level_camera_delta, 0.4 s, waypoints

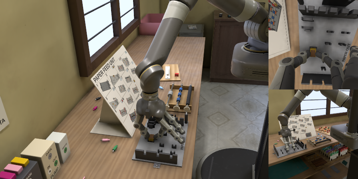R 35 654 850, 0 100 0, 97 0 -25, 14, tips 0 -21 175, 30 119 162, 0 16 177, -30 122 160. Base. Camera 686, -3 46 89, 100 6 0

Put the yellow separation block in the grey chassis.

R500501500500504500486t500513495i500500500m500479491r500500500 B500500500
